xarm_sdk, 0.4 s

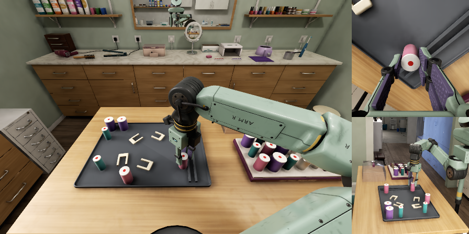R 530 -22 65, 0 0 -100, 72 -69 0, 30. Base. Camera 242 1 474, 78 1 -63, 1 -100 0
arm.set_servo_cartesian([530.3, -21.9, 65.3, 180.0, 0.1, 46.4])
arm.set_gripper_position(215)
base.move(0.0, 0.0, 0.0)

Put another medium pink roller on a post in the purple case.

arm.set_servo_cartesian([536.1, -42.8, 149.2, 179.9, 0.1, 46.4])
arm.set_gripper_position(145)
base.move(-0.1, 0.1, 0.0)
